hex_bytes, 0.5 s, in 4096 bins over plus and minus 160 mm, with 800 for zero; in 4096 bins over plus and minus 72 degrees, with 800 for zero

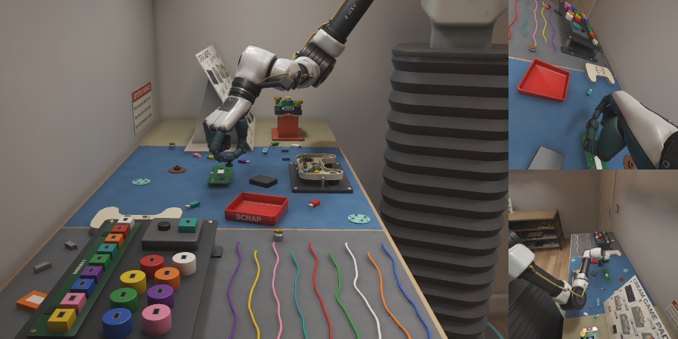R -55 307 997, -1 100 1, -67 0 -74, 9, tips 18 29 107, 18 62 108, 7 44 68, -10 41 61, -21 40 55. Base. Camera 372, 0 31 95, 100 0 0

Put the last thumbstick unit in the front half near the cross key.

9145D37FB80080345BF12800800800800800800800800800800800800800800800800800800
